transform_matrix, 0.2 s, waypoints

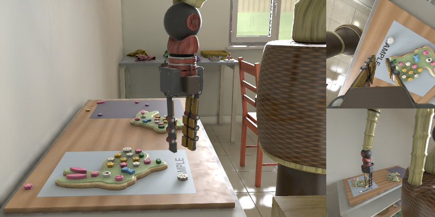R 341 364 72, 1 -1 -100, 62 78 0, 32. Base. Camera 118 1092 353, 33 -91 -25, -94 -34 -1
matrix: -0.781 0.624 0.009 0.341 0.624 0.781 -0.005 0.364 -0.010 0.001 -1.000 0.072; gripper: 0.032
base: 0.000 0.000 0.000

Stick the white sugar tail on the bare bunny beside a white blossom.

matrix: -0.778 0.628 0.002 0.324 0.628 0.778 0.006 0.410 0.002 0.006 -1.000 0.068
